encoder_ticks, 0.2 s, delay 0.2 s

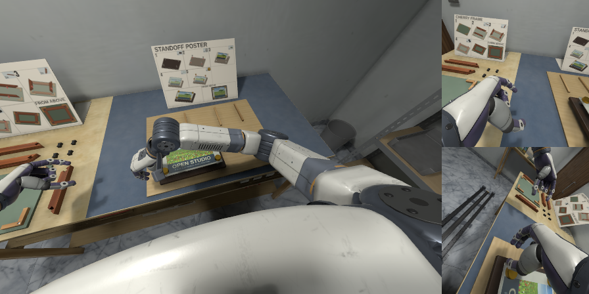R joints 52 7 -70 104 53 -73 3, 387 163 88, 0 1 -100, 14 99 0, 31, tips 14 24 124, 24 69 125, 6 69 125, -10 40 66, -21 39 60. L joints 29 111 -63 126 9 -5 136, 428 401 150, 28 -58 -77, -90 -44 0, 38, tips 11 -9 124, 21 -88 125, 5 -36 72, -9 -34 63, -20 -35 59. Torso joints 705. Base. Head -15 56. Camera 119 -18 584, 54 -14 -83, -26 -97 0
2644,2124,1248,3237,2656,1219,2081,31,14,24,124,24,69,125,6,69,125,-10,40,66,-21,39,60,2375,3312,1332,3476,2152,1991,3596,38,11,-9,124,21,-88,125,5,-36,72,-9,-34,63,-20,-35,59,705,0,0,2048,1877,2686

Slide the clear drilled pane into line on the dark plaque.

2643,2120,1241,3229,2652,1220,2075,33,11,21,124,24,69,125,6,70,125,-10,40,66,-21,39,60,2375,3312,1331,3477,2152,1989,3596,37,11,-9,124,22,-87,125,5,-36,72,-9,-34,64,-20,-35,59,705,0,0,2048,1877,2686
